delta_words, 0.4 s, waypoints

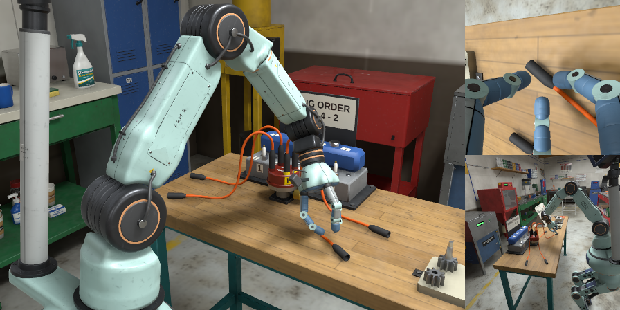R 212 532 906, 20 82 -54, -27 57 77, 28, tips 0 -23 146, 19 11 146, -18 10 146. Base. Camera 1392, -1 36 93, 100 2 0

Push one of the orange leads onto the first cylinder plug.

R right 17 down 29 near 11 ccw 1 open 5t500499501i502502501m498502501
